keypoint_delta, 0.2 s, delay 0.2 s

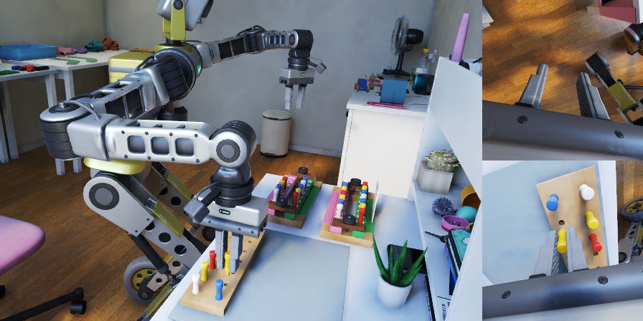R -1 386 545, 0 100 0, -93 0 36, 11. L 190 266 1260, 0 100 0, -81 0 -58, 39. Base. Camera 448, 2 35 94, 100 -5 0

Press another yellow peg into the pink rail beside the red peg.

R528473579490500503510500495 L500500500 B500500500
